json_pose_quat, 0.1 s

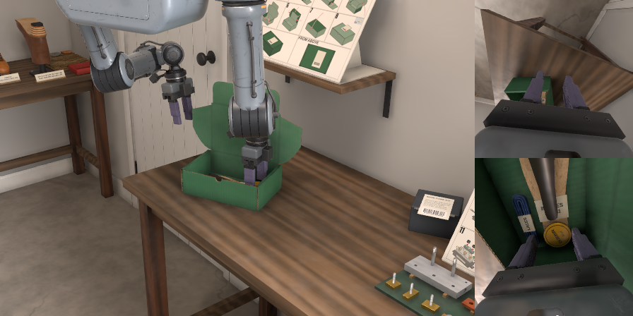R 351 -106 47, 0 0 -100, 100 8 0, 68. L 423 206 158, -2 -17 -99, 99 -16 1, 40. Base. Camera -1021 -898 850, 77 48 -42, 53 -85 0
{"right": {"position": [0.351, -0.106, 0.047], "rotation": [0.000, 0.679, 0.734, -0.001], "gripper": 0.068}, "left": {"position": [0.423, 0.206, 0.158], "rotation": [0.059, 0.760, 0.644, -0.061], "gripper": 0.040}, "base": [0.000, 0.000, 0.000]}

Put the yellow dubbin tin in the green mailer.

{"right": {"position": [0.329, -0.108, 0.051]}}
